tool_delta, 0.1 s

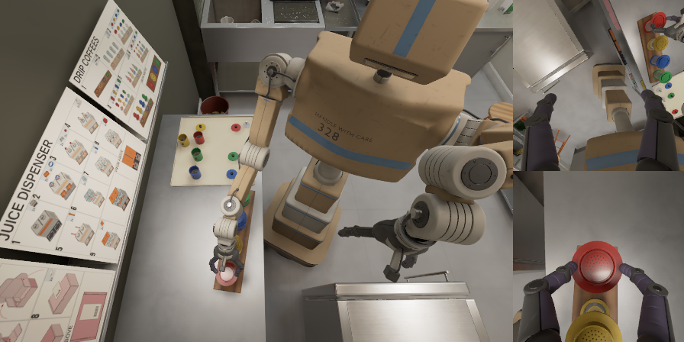R -116 1010 90, -7 87 -50, -99 0 13, 64, tips 0 -41 146, 0 40 147. L 271 576 102, 0 100 0, -88 0 47, 126, tips 0 75 146, 0 -74 147. Base. Camera 1134, 0 89 46, 100 0 0

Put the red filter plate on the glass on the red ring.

R500499499500500500508t500495500i500505500 L500500500500500500500 B500500500
